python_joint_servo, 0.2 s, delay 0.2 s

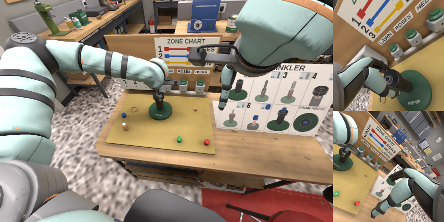R joints 131 51 -81 120 -123 103 -113, 404 -16 322, 0 0 -100, 100 0 0, 81, tips 13 -10 103, 18 89 104, 3 90 105. L joints 101 66 -96 114 88 -93 134, 534 227 134, -1 0 -100, -86 -51 1, 50, tips 12 -8 105, 18 -70 105, 3 -71 105. Torso joints 226. Camera 147 29 525, 59 25 -77, 34 -94 -5
right.servo_j([2.279, 0.886, -1.416, 2.100, -2.147, 1.796, -1.980])
right.gripper.move(0.081)
right.move_thumb(0.013, -0.010, 0.103)
right.move_index(0.018, 0.089, 0.104)
right.move_middle(0.003, 0.090, 0.105)
left.servo_j([1.769, 1.159, -1.679, 1.982, 1.535, -1.625, 2.340])
left.gripper.move(0.050)
left.move_thumb(0.012, -0.008, 0.105)
left.move_index(0.018, -0.070, 0.105)
left.move_middle(0.003, -0.071, 0.105)
torso.move(0.226)

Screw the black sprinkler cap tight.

right.servo_j([2.271, 0.884, -1.421, 2.101, -2.151, 1.791, -1.976])
left.servo_j([1.602, 1.358, -1.553, 1.989, 1.389, -0.961, 1.203])
left.gripper.move(0.035)
left.move_thumb(0.013, -0.019, 0.104)
left.move_index(0.018, -0.063, 0.105)
left.move_middle(0.004, -0.067, 0.105)
torso.move(0.228)
